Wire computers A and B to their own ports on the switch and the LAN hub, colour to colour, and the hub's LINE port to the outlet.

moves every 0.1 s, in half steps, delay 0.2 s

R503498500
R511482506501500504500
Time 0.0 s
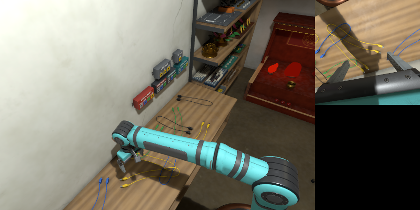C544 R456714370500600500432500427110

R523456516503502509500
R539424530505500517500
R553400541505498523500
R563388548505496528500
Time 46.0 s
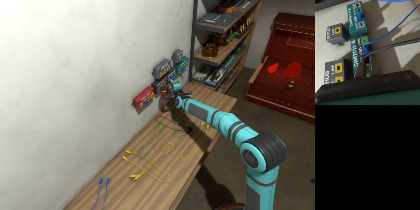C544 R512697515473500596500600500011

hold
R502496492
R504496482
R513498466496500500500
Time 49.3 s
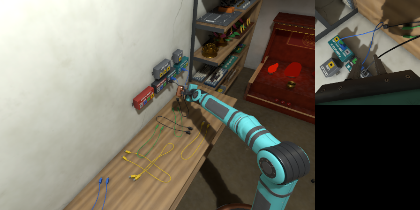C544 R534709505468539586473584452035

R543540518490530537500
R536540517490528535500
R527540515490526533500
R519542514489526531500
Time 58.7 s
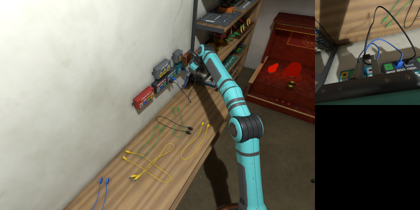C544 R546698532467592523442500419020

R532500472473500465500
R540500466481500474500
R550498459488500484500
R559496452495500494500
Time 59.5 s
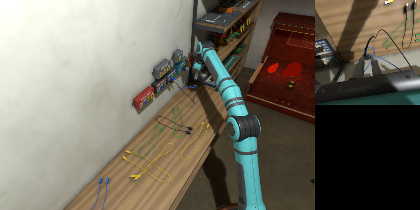C544 R559699522487599509441500419020

R462494525527500537500
R460492526528500539500
R460490526530500538500
R460488526530500538500
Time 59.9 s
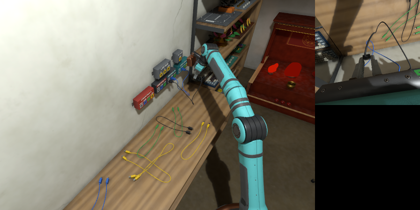C544 R554699526469593521442499419020

R460488526530500538500
R460488526529500541500
R461488525529500541500
R461488525528500539500
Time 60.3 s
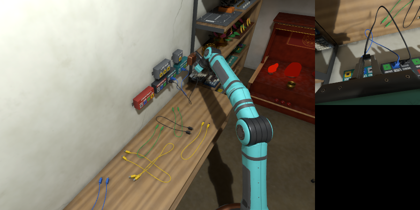C544 R549698530454582533442500419020

R463488527528502536500
R463488527521502527500
R463492527
R468494523
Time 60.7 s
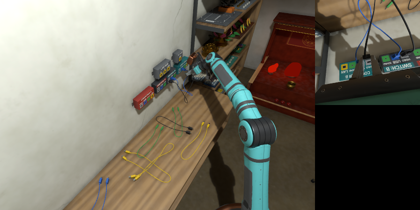C544 R542696535438565544442500419020

R473496517
R481496509
hold
hold
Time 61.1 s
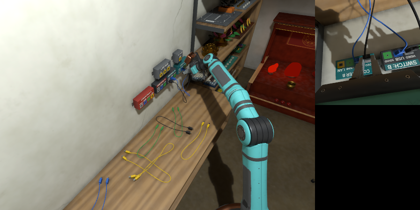C544 R537696539436560547441500419020

hold
hold
hold
hold
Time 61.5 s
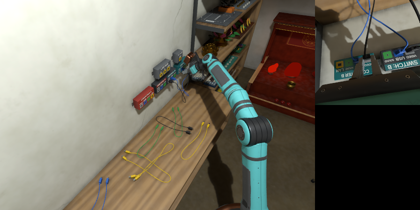C544 R537696539435560547441500419020

hold
hold
hold
hold
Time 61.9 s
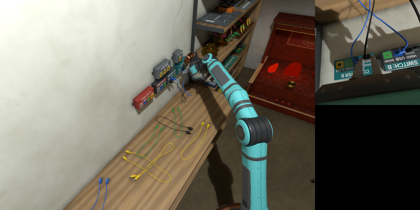C544 R537696539435560547441500419020

hold
R497496502
R491496509
R488498511498500501500
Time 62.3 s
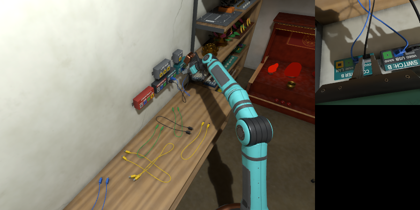C544 R537696539435560547441500419020

R487498509
R487496507
R489494505
R487496507
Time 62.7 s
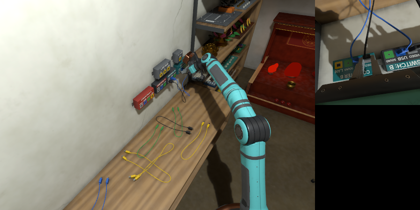C544 R534696541435560547441499419020

R486500508501500502500
R483500507
R480502510
R477502512
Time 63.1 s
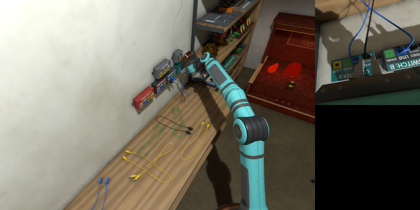C544 R533696542435561546441499419020

R477502512
hold
hold
R494498502
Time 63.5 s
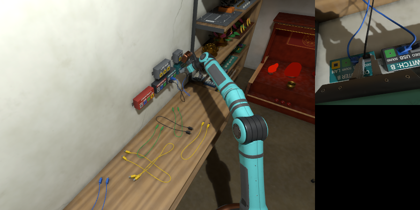C544 R532696543435561546441499419020

R503496498503500500500
R505496496
R504496495
hold
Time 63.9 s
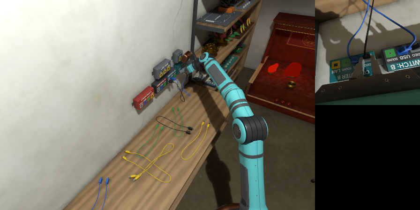C544 R532696543435560547441499419020

hold
hold
hold
R502494496500498500510
hold
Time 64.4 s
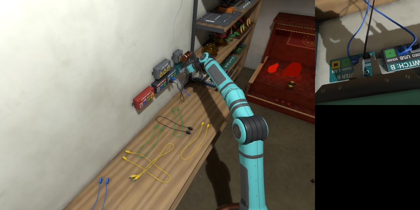C544 R532696543435560547441500419020

hold
R500496497
hold
R504492492
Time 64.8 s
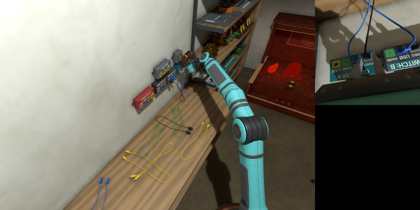C544 R533696543435560547442500419030

R514484485500502500500
R531474471502506503500
R547470456506510508500
R558478437510518517500
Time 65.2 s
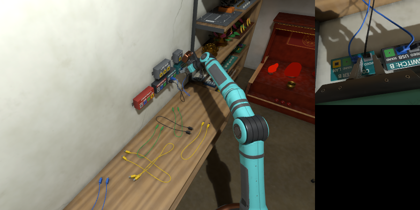C544 R534695542435560547441500419030

R559488423515526524500
R547510414515534526500
R535530415516538525500
R517552419515542522500
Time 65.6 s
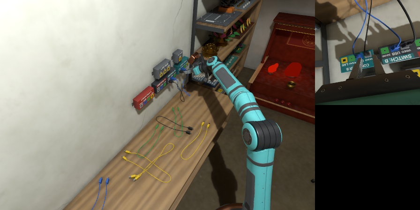C544 R543692531435549559432498427030

R504568424512544517500
R489578430508544512500
R480580437502544507500
R476574450498538503500
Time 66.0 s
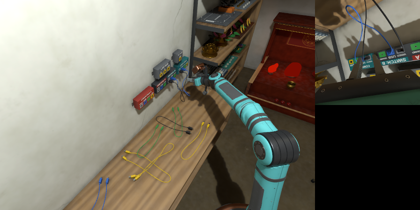C544 R544702519446537576417494444030

R477562461496530500500
R484540474
R491522485498510499500
hold
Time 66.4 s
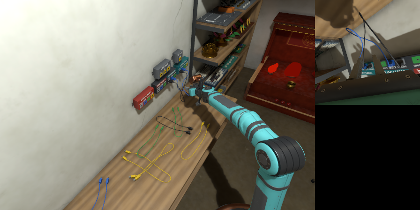C544 R541713512460537584409492460030

R499500497
hold
hold
hold
R503516477498500499496
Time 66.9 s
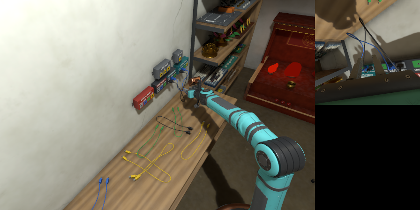C544 R540714512462537585408492462030

R504538458494502500500
R490564451491514496500
R471582456488526493500
R444596472483536489500
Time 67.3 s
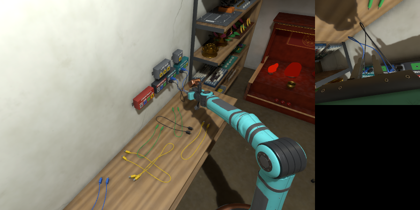C544 R541719507464540584407492464026

R430602489479538487500
R429600501477534485500
R436594504474528486500
R455576505480520488500
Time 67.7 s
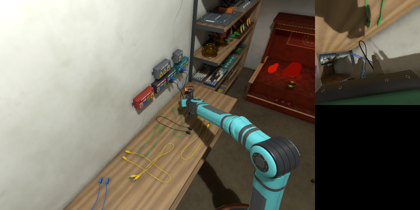C544 R531735505483550585401495484026

R471558502485512492500
R486534499490506495500
R494514498
hold
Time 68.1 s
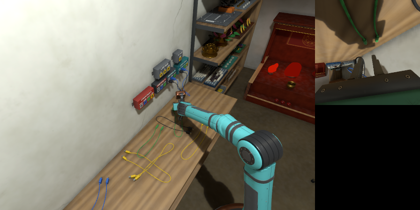C544 R525746506494559581400500493026

hold
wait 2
R500508504500502500500
R501522508
R501534514500504500500
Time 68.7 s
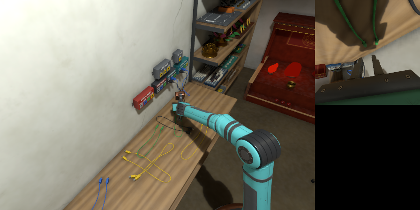C544 R525747506494560580400500493026

R501536514500504500500
R499540510
R500542504
R500538500
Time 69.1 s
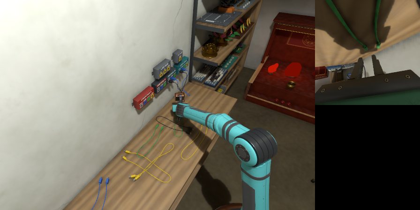C544 R525751508496560580400500495026

R500528498
hold
hold
R500500496
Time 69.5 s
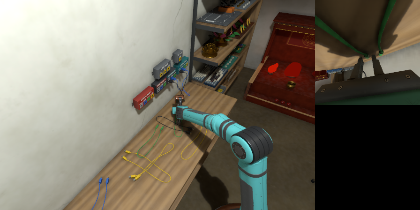C544 R525758509496560580400500495026

R500498496500500500474
hold
hold
hold
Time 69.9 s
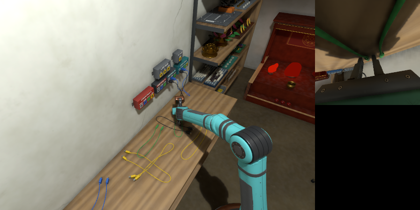C544 R525759509496560580400500495011

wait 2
R501468480504500500500
R500436462510498500500
R498398446518498501500
R497374440524498501500
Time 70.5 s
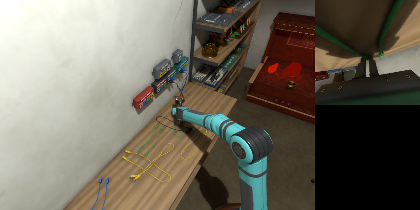C544 R525756507496559581400500495010

R495362442528498499500
R493356444532496502500
R489350447536496502500
R489348451538496504500
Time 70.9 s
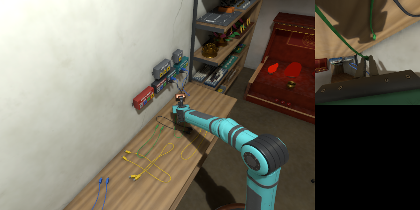C544 R524739498495548587400500494010

R487346455538494507500
R485344459538494507500
R485342463539492509500
R485342465541492510500
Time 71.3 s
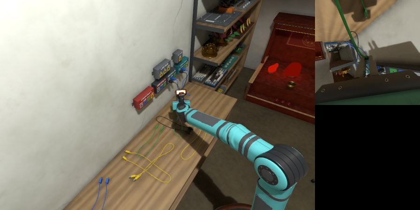C544 R522712490491527596400499491010

R483342466541490510500
R482342466541488511500
R482342467541488511500
R482340469541486512500
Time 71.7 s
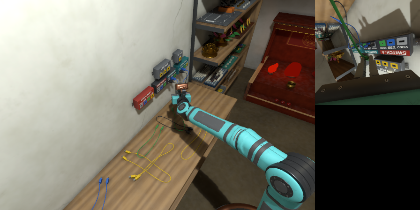C544 R520690486486508599401497487010

R484340471540484513500
R485340471541482512500
R488340471541482511500
R489340471541480510500
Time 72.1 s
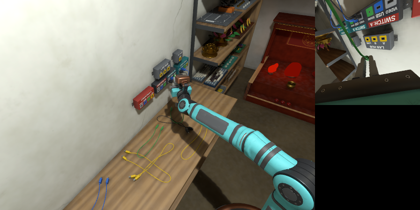C544 R517662481478483596403494477010

R489342472539480508500
R490340472539478508500
R495340471538478506500
R500342470537478505500
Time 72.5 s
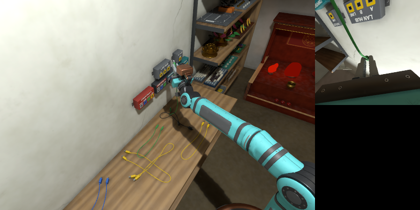C544 R515639477471464588406495467010

R508344469536478502500
R521350468535478500500
R554374466531482495500
R587404466525486491500
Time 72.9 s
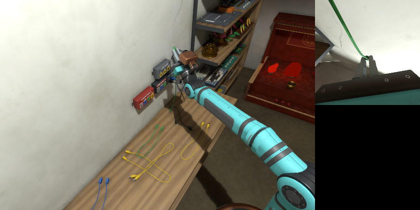C544 R515611472461445573411502454010

R617442475517492486500
R632472491510496483500
R632496520505498480500
R628510547499500478500
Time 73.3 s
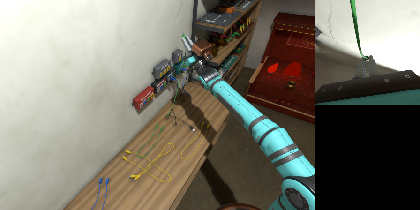C544 R531599468452440564415513449010

R615524572495498478500
R603536589489498477500
R588554601484496476500
R578568604480494475500
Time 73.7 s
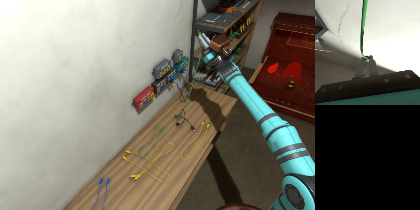C544 R550603478444447564418523447010

R567584602475492476500
R561596595470492477500
R554606589466490475500
R549616583463490476500
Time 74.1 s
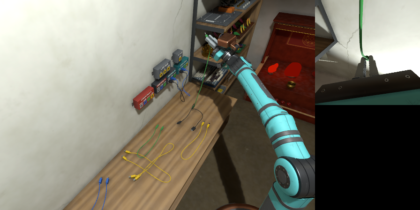C544 R561613493437462567423526442010

R544622579461490476500
R537628577457492476500
R527630574455492478500
R521634570454494478500
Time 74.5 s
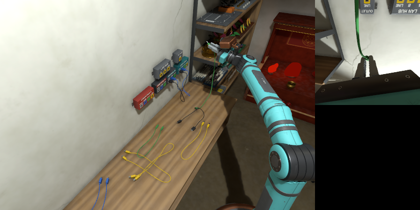C544 R569635509428488569430522432010

R513636568455494477500
R506636568454494477500
R496636568453496475500
R488634569455496475500
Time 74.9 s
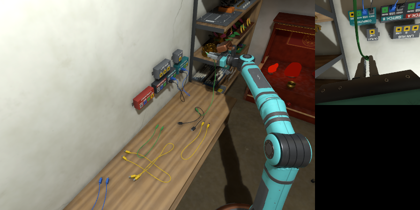C544 R572657521426514566435513425010

R475630570457498473500
R465624570460498473500
R449614574463500473500
R439602577468500472500
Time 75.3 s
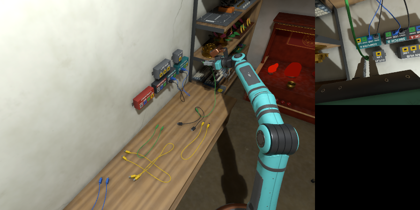C544 R569676531428537559438503422010

R424580578476500476500
R418560577485498481500
R421536565494496489500
R436518551501494494500
